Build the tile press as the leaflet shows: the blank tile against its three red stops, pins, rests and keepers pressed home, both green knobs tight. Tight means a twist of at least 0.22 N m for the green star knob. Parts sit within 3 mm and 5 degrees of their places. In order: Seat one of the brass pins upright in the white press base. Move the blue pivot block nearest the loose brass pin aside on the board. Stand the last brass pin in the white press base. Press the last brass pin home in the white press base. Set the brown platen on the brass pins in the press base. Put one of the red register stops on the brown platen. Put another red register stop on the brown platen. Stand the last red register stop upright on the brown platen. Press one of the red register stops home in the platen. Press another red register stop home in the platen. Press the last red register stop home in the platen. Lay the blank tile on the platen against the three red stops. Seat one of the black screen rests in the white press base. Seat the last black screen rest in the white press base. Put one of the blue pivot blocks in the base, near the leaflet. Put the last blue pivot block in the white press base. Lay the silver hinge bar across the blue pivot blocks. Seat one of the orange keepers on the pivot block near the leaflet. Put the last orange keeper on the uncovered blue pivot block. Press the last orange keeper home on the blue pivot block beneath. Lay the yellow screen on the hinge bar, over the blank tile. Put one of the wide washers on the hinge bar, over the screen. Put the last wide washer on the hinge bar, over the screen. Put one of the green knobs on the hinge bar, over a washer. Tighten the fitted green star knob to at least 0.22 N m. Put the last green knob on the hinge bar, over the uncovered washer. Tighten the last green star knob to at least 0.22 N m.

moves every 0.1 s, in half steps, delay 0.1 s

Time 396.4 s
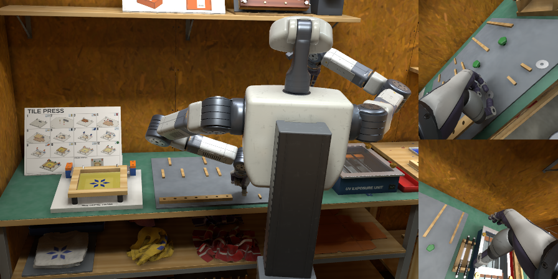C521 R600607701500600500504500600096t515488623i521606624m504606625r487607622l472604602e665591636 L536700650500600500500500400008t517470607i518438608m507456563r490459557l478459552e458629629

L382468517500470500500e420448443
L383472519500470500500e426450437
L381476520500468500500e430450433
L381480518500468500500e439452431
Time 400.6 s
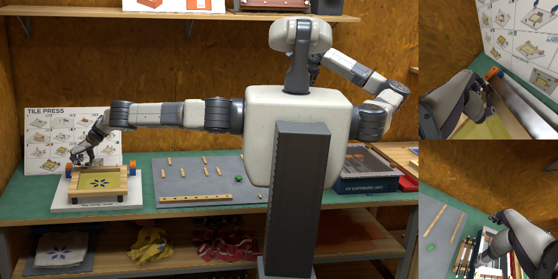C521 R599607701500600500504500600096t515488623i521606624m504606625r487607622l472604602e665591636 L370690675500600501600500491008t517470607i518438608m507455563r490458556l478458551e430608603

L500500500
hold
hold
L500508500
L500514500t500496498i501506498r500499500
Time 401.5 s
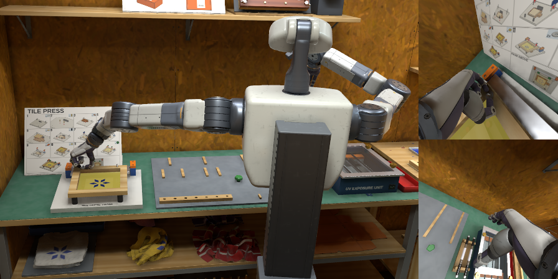C521 R599607701500600500504500600096t515488623i521606624m504606625r487607622l472604602e665591636 L370692675500600501600500491009t517470607i518438608m507455563r490457556l478458551e430609604

L500496500t499506501i499492500m500501505r500501504l500502504e499492503
Lt499504499m500500506l500501503
L500498500m500500506r500501507l501502506
Lt500500499m500500506l500500503
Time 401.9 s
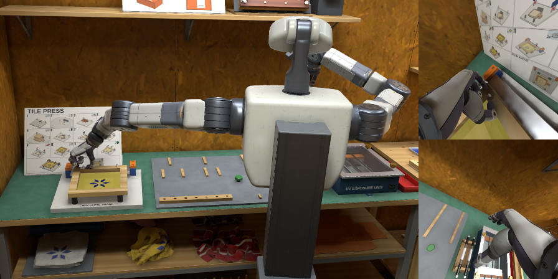C521 R599607701500600500504500600096t515488623i521606624m504606625r487607622l472604602e665591636 L370691675499600501600501491019t517477608i517430608m507456567r490459559l478459554e430608604

Lm500501505r500500504l500500503
Lm500500504r500500502l500500502
Lr500500502
L500494500r500500502
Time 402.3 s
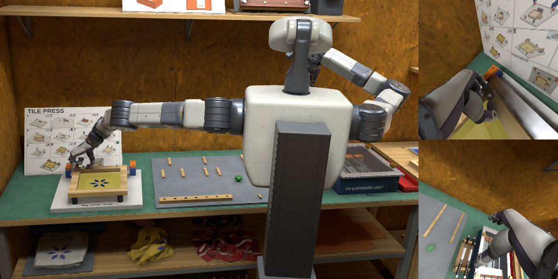C521 R599607701500600500504500600096t515488623i521606624m504606625r487607622l472604602e665591636 L370691675500600501600501491019t517477607i517429608m506456573r490460564l478460558e430608604

L500484500l501500501
L515470499500504500500
L545460495500510500500l500501501
L577460491500518500500l500501501
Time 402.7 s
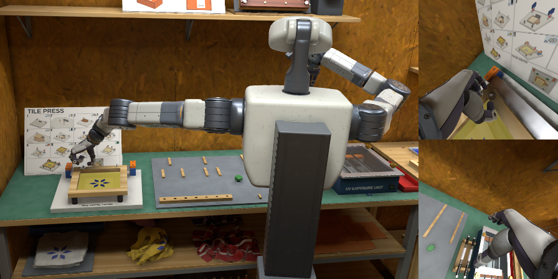C521 R599607701500600500504500600096t515488623i521606624m504606625r487607622l472604602e665591636 L372687675500600501599501489019t517477607i517429608m506456574r490460566l479460559e429606603

L600466488500524500500
L612476486500526500500
L620482487500526500500
L621488486499526498500
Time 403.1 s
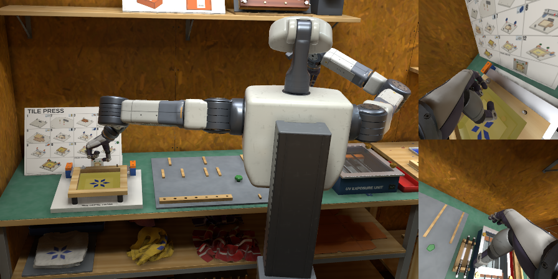C521 R599607700500600500504500600096t515488623i521606624m504606625r487607622l472604602e665591636 L391681672499600501597501474019t517477607i517429608m506456574r490460566l479461560e424600590

L620490487499526498500
L620494487499526498500
L620496487499526498500
L621498486499526498500
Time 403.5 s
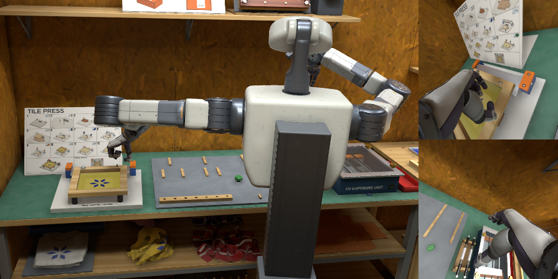C521 R599607701500600500504500600096t515488623i521606624m504606625r487607622l472604602e665591636 L414679670499600501591501458019t517477607i517429608m506456574r490460566l479461560e423598583

L620498487499526498500
L621500486499526498500
L621500486498526501500
L621498486500526500500e503502528
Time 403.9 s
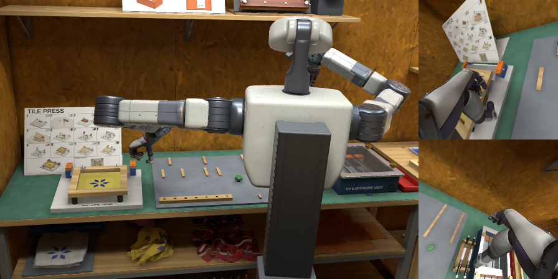C521 R599607701500600500504500600096t515488623i521606624m504606625r487607622l472604602e665591636 L438679667500600501582501443019t517477607i517429608m506456574r490460566l479461560e423598583

L620500487500526500500e507504535
L620502487499526498500
L621506486497526499500
L620506487499526498500
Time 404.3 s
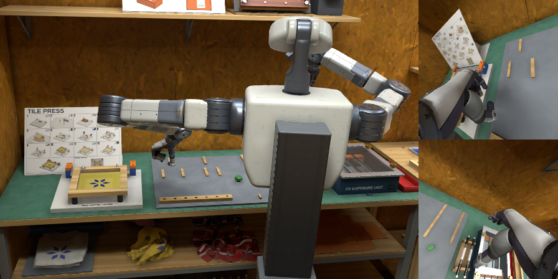C521 R599607701500600500504500600096t515488623i521606624m504606625r487607622l472604602e665591636 L461679664500600501571501430019t517477607i517429608m506456574r490460566l479461560e424600589

L620506487500526500500
L620504487500526500500
L621504486500526500500
L620506487499526498500e546530578
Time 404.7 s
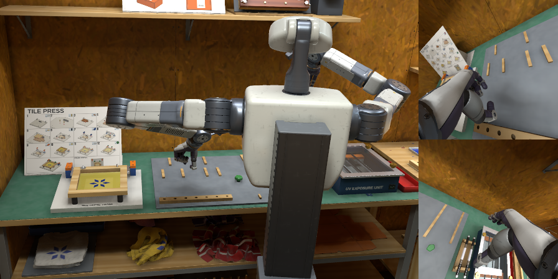C521 R599607701500600500504500600096t515488623i521606624m504606625r487607622l472604602e665591636 L484680661500600501557501418019t517477607i517429608m506456574r490460566l479461560e428605601

L620510487499526498500e552530581
L620512487500526500500e560532584
L621512486500526500500
L620512487500526500500
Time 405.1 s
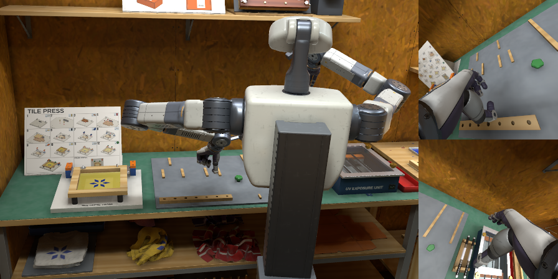C521 R599607701500600500504500600096t515488623i521606624m504606625r487607622l472604602e665591636 L508682659500600501542501409019t517477607i517429608m506456574r490460566l479461560e438611616

L619512485497526499500e580538571
L619514485497526499500e590536568
L620516487500526500500e593532564
L620520487500526500500e597534555
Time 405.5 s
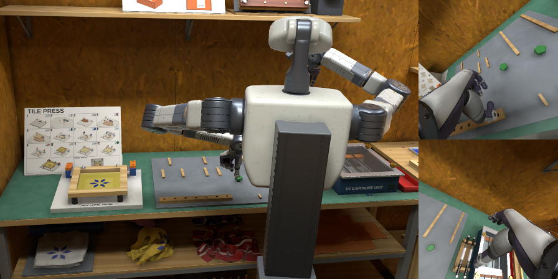C521 R599607701500600500504500600096t515488623i521606624m504606625r487607622l472604602e665591636 L531684656500600500526500404019t517477607i517429608m506456574r490460566l479461560e453619631

L618522488500526500500e598532548
L615524487500524500500e597532539
L615528487499526498500e597532530
L614534485499526498500e595530522
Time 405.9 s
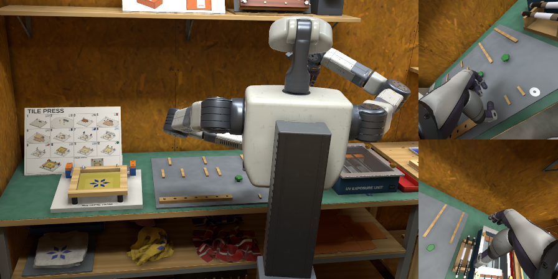C521 R599607701500600500504500600096t515488623i521606624m504606625r487607622l472604602e665591636 L554688653500600500510500400019t517477607i517429608m506456574r490460566l479461560e473625640

L606540487499524498500e589530514
L587546488502522499500e574526506
L560546493502518499500
L530536498
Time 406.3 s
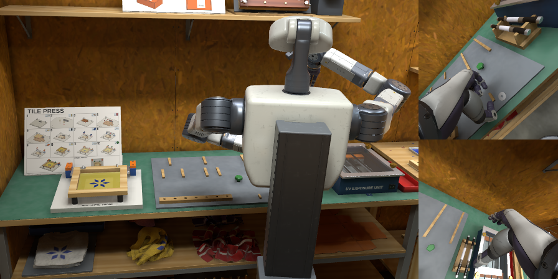C521 R599607701500600500504500600096t515488623i521606624m504606625r487607622l472604602e665591636 L573697651500600500494500400019t517477607i517429608m506456574r490460566l479461560e490631644

L511520499499504498500
hold
hold
hold
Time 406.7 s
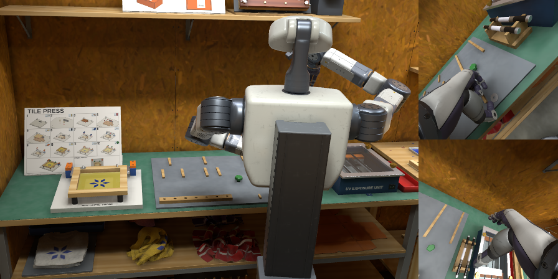C521 R599607701500600500504500600096t515488623i521606624m504606625r487607622l472604602e665590636 L575700651500600500490500400019t517477607i517429608m506456574r490460566l479461560e493633643

hold
L498512501
L496522502503500501500
L496528500
L500524500
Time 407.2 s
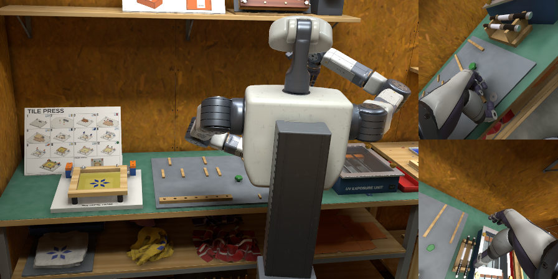C521 R599607701500600500504500600096t515488623i521606624m504606625r487607622l472604602e665591636 L575703651500600500490500400019t517477607i517429608m506456574r490460566l479461560e493634643

L500524500
L500520500
L500512500
hold
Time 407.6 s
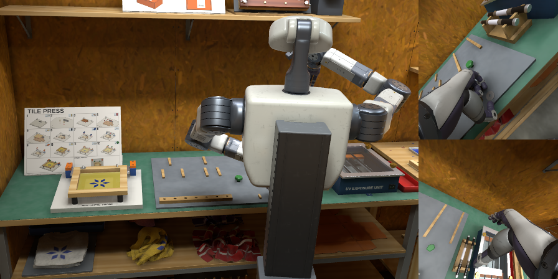C521 R599607701500600500504500600096t515488623i521606624m504606625r487607622l472604602e665590636 L575707651500600501490501400019t517477607i517429608m506456574r490460566l479461560e493636641

hold
Lt501495500i501505500
hold
Li501505500
Li500505500
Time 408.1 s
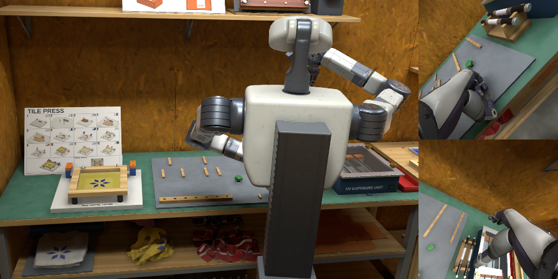C521 R599607701500600500504500600096t515488623i521606624m504606625r487607622l472604602e665590636 L575707651500600501490501400013t517473607i518433608m506456574r490460566l479461560e494637641

Lt500499500i500505500
Lt500498500i500505500
Lt500497500i501505500
Lt500496500i501505500
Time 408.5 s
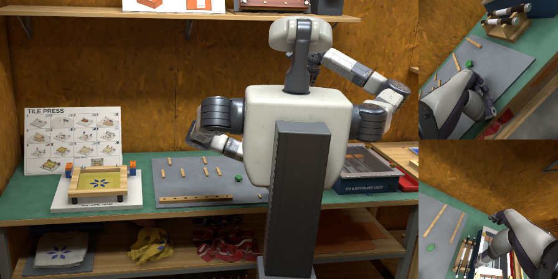C521 R599607701500600500504500600096t515488623i521606624m504606625r487607622l472604602e665590636 L575707651500600501490501400009t517471607i518439608m507456574r490460566l479461560e494637641

L500502500t500499499i500502499
Lt500496497i500503497m500500498r500500498l500499498
Lt501495498i501504498m500500497r500500497l501500497
Lt501495498i501505498m500500497l501500497
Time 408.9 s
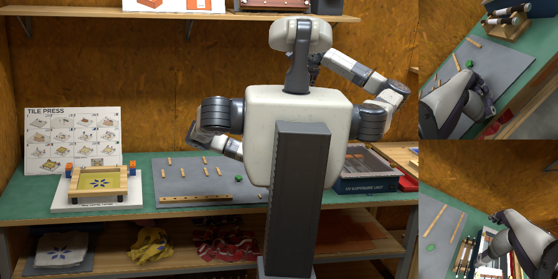C521 R599607701500600500504500600096t515488623i521606624m504606625r487607622l472604602e665590636 L575707651500600501490501400004t517468606i519442607m507456573r490460565l478461559e494637641

Lt501496499m500500497r500500497l501500498
Lt500498501i500502502m500500503r500500502l500500502
Lt500498502i500502503r500500503l500500503
Lt499497502i500502502
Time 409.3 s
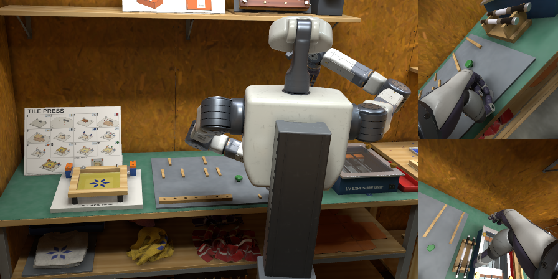C521 R599607701500600500504500600096t515488623i521606624m504606625r487607622l472604602e665590636 L575707651500600501490501400000t518464605i519447607m507456572r490460564l479461558e494637641

Lt499496501i500502501
L500500500t500496500
Lt500501500i499496500
L500502500t500513499i498481499
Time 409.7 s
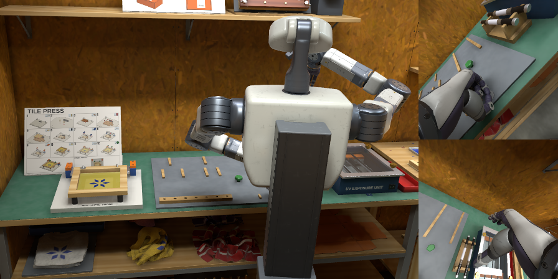C521 R599607701500600500504500600096t515488623i521606624m504606625r487607622l472604602e665590636 L575707651500600501490501400000t517461607i519448608m507456574r490460566l479461559e494637641

Lt499517500i497480499
L500492500498500501500t499513501i498484500
L500476500t499507500i499494500
L500462500i500499500
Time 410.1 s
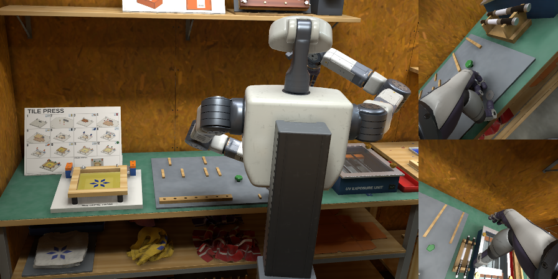C521 R599607701500600500504500600096t515488623i521606624m504606625r487607622l472604602e665591636 L575706651500600500490500400019t517476607i517428607m507456574r490460566l479461559e494637641

L498462501i500501500
L500472500
hold
hold
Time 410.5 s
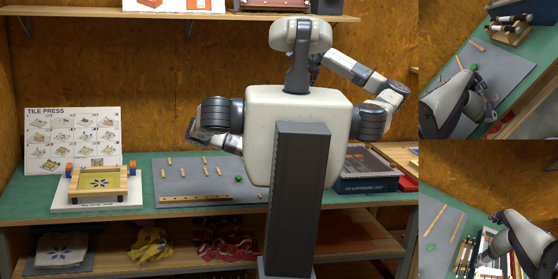C521 R599607701500600500504500600096t515488623i521606624m504606625r487607622l472604602e665590636 L575700651500600500490500400020t516478606i517428607m507456574r490460566l479461559e493634642

hold
hold
L500514500
L501526502501500497500e501506497
L501530502
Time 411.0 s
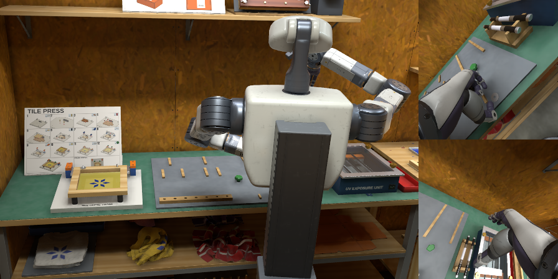C521 R599607701500600500504500600096t515488623i521606624m504606625r487607622l472604602e665590636 L575701651500600500490500400020t516478606i517428607m507456574r490460566l479461559e493634642

L501524502
L500522500
L500520500
L500514500
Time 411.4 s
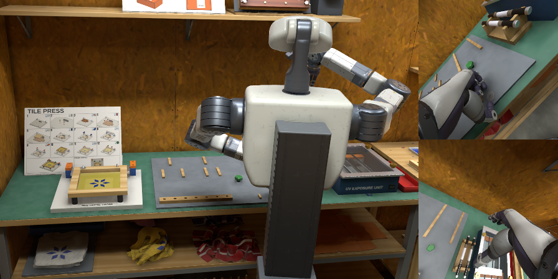C521 R599607701500600500504500600096t515488623i521606624m504606625r487607622l472604602e665591636 L575706651501600500490500400020t516478606i517428607m507456574r490460566l479461559e493636641

hold
hold
Lt501495500i501505500
hold
Li501505500
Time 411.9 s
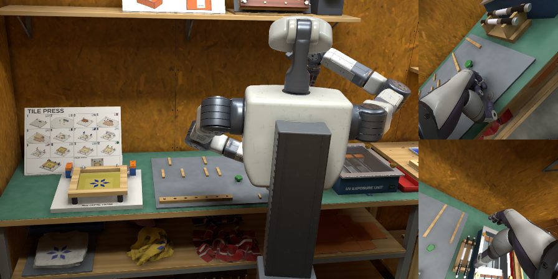C521 R599607701500600500504500600096t515488623i521606624m504606625r487607622l472604602e665591636 L575707651501600500490500400019t516477606i517429607m507456574r490460566l479461559e493637641

Li500505500
Lt500499500i500505500
Lt500498500i500505500
Lt500497500i500505500
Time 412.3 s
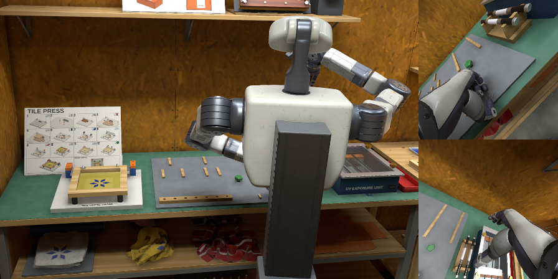C521 R599607701500600500504500600096t515488623i521606624m504606625r487607622l472604602e665591636 L575707651501600500490500400011t517472606i518436608m507456574r490460566l479461559e493637641

Lt500496500i500505500
Lt500500499i500501499
Lt501497498i501504498m500500498r500500498l500500499
Lt501494497i501506496m500500497r500500497l500500497
Lm500500497l501500497
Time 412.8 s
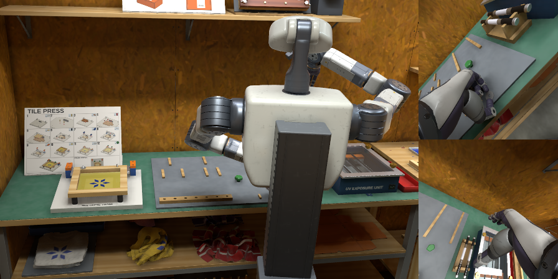C521 R599607701500600500504500600096t515488623i521606624m504606625r487607622l472604602e665591636 L575707651501600500490500400009t517471607i518439608m507456574r490460566l479461559e493637641

Lt500494497i501507496m500500497r500500497
Lm500500497r500500497l501499498
Lm500500497l500500498
Lm500500497r500500497l500500498
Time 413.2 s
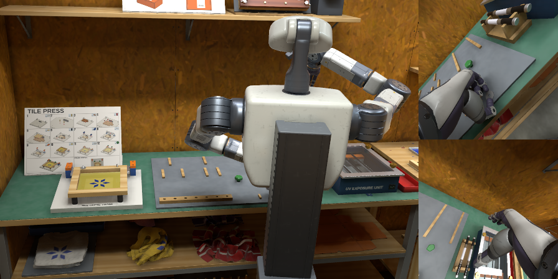C521 R599607701500600500504500600096t515488623i521606624m504606625r487607622l472604602e665591636 L575707651501600500490500400008t518470607i518438608m507456570r490460562l479461556e493637641

Lm500500497l500500498
Lm500500497r500500497l500499498
L500494500
L500484500m500500497r499499498l500499498
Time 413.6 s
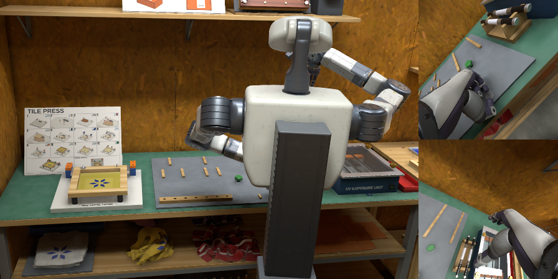C521 R599607701500600500504500600096t515488623i521606624m504606625r487607622l472604602e665591636 L575707651501600500490500400008t518470607i518438608m507456566r491460559l479460553e493637641

L486468503500496500500
L461454507500486500500e467476506
L430446512500478500500m500499499r500499499l500499499e446468504
L407446517500472500500
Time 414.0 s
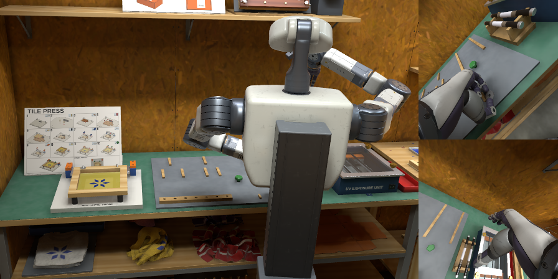C521 R599607701500600500504500600096t515488623i521606624m504606625r487607622l472604602e665590636 L572702651501600500494500400008t518470607i518438608m507456563r490459557l478459552e490635642

L392456519498470501500
L388464519498470501500r500498499e414472478
L386470520500470500500e411468472
L384472520501470502500e411466468
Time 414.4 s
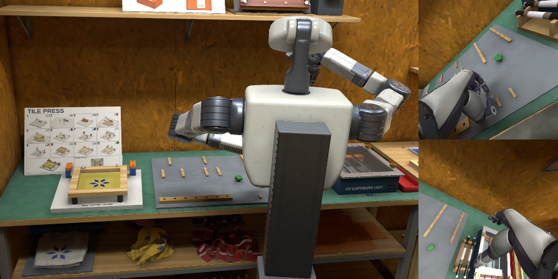C521 R599607701500600500504500600096t515488623i521606624m504606625r487607622l472604602e665591636 L553693655501600500513500401009t518470607i518438608m507455562r490458556l478458551e474629639

L384474520501470502500e413468460
L384478520500468500500e415466454
L384482520500468500500e419464450
L384484520500470500500e424464445
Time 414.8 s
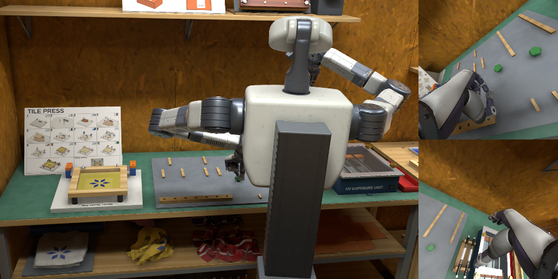C521 R599607701500600500504500600096t515488623i521606624m504606625r487607622l472604602e665590636 L530688659501600501533500406009t518470607i518438608m507455562r490457556l478458551e457622632

L384484520500470500500e429464443
L382486521501470502500e432464441
L381488522501468502500e439464440
L380490521499468503500
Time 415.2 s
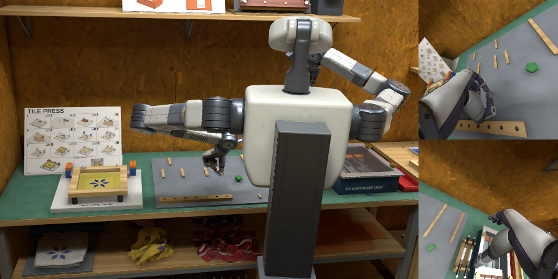C521 R599607701500600500504500600096t515488623i521606624m504606625r487607622l472604602e665591636 L508685663501600501552500414009t518470607i518438608m507455562r490457556l478458551e443615621

L380490521498468501500
L381490520500470500500
L382492521502470499500
L381494520500470500500
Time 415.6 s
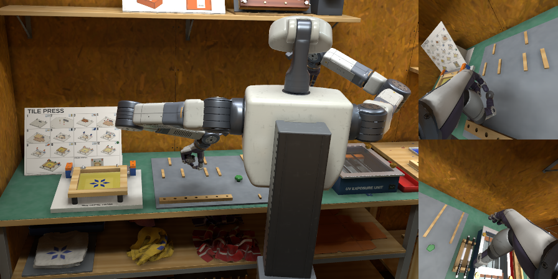C521 R599607701500600500504500600096t515488623i521606624m504606625r487607622l472604602e665591636 L485683667500600501568500427009t518470607i518438608m507455562r490457556l478458551e433609609

L382494521500470500500e478476458
L381494522501468502500e481476465
L382496521501468502500e484476470
L380496521501468502500
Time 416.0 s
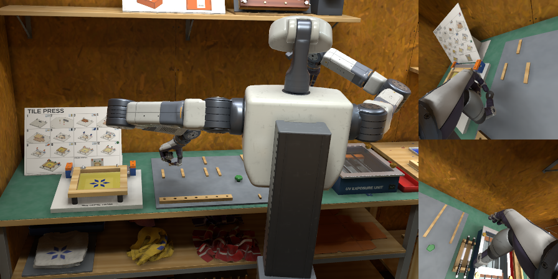C521 R599607701500600500504500600096t515488623i521606624m504606625r487607622l472604602e665590636 L462682671500600501582500442009t518470607i518438608m507455562r490457556l478458551e428605600

L381498520500470500500
L381500520500470500500
L382502521500470500500t499495496
L382502521501470502500
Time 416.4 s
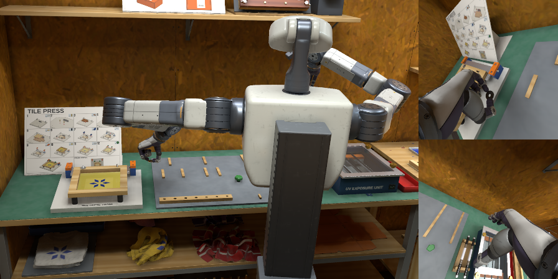C521 R599607701500600500504500600096t515488623i521606624m504606625r487607622l472604602e665590636 L439681675500600501592500461009t518470607i518438608m507455562r490457556l478458551e426602596

L382502521501470502500
L386506520501470502500
L403508517500474500500
L423510513500480500500
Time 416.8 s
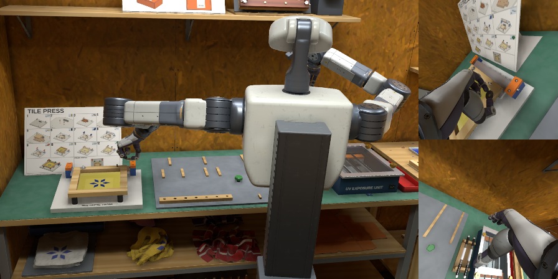C521 R599607701500600500504500600096t515488623i521606624m504606625r487607622l472604602e665590636 L416682679500600501598500480008t517470607i518438608m507455562r490457556l478458551e427603597

L453508509501486502500
L480504504501494502500
L494500501
hold
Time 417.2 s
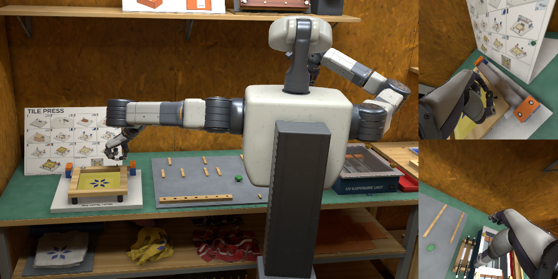C521 R599607701500600500504500600096t515488623i521606624m504606625r487607622l472604602e665590636 L405684681499600501600501490008t517470607i518437608m507455562r490457556l478458551e428605600

hold
hold
L500514500499500498500e503498510
L500528500497500499500
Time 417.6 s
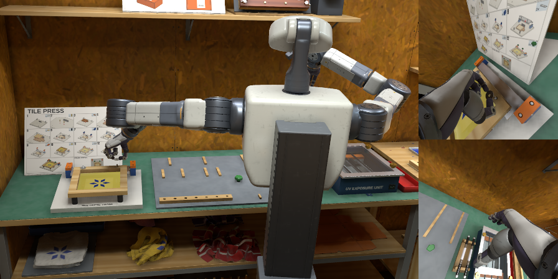C521 R599607701500600500504500600096t515488623i521606624m504606625r487607622l472604602e665590636 L405684681499600501600501490008t517470607i518437608m507455562r490457556l478458551e428605600

L500532500497500499500
L500528500
L500516500
hold
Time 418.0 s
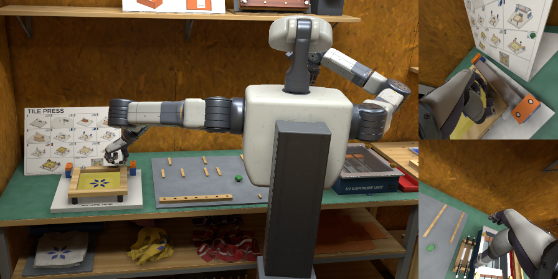C521 R599607701500600500504500600096t515488623i521606624m504606625r487607622l472604602e665590636 L405689681500600500600500490008t517470607i518437608m507455562r490457556l478458551e429606602

hold
hold
L500506500
L500514500t499497498i501506497
Lt500499499i501502499
